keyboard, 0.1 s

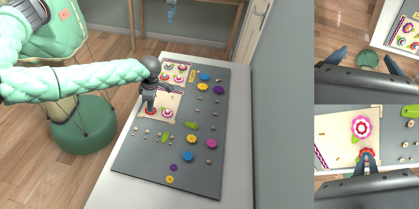R -26 692 653, 0 100 0, -15 0 -99, 14. L 82 531 1192, 0 100 0, -21 0 -98, 110. Camera 739, 0 72 69, 100 0 0

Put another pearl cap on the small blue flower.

R> f1 x14
